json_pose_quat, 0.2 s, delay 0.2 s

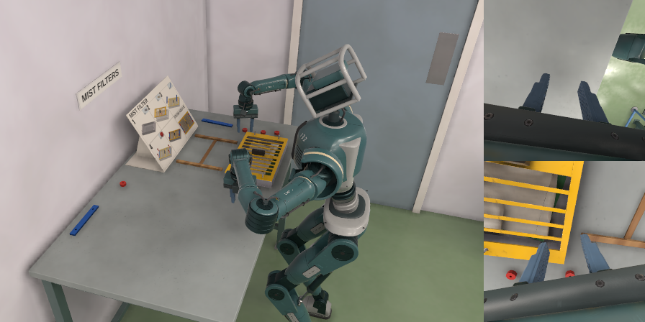R 437 -292 100, 0 -1 -100, 93 37 0, 48. L 309 226 110, -1 -11 -99, -100 1 1, 44. Base. Camera -23 1451 1171, 21 -79 -57, -96 -27 2
{"right": {"position": [0.437, -0.292, 0.100], "rotation": [0.003, 0.562, 0.827, -0.001], "gripper": 0.048}, "left": {"position": [0.309, 0.226, 0.110], "rotation": [0.042, 0.704, -0.708, 0.037], "gripper": 0.044}, "base": [0.000, 0.000, 0.000]}

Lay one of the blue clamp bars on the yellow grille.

{"right": {"position": [0.491, -0.351, 0.101], "rotation": [0.004, 0.809, 0.587, -0.002]}, "left": {"position": [0.309, 0.226, 0.111]}}
